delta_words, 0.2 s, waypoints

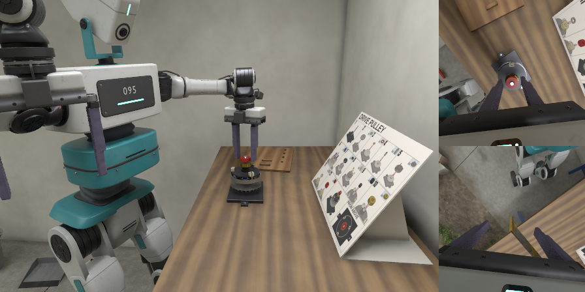R -275 172 419, 0 100 0, 82 0 57, 128. L 74 315 885, 0 100 0, 85 0 -53, 50. Camera 1273, -1 30 95, 100 5 0

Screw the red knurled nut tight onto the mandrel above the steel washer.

R right 0 L up 18 away 2 ccw 1
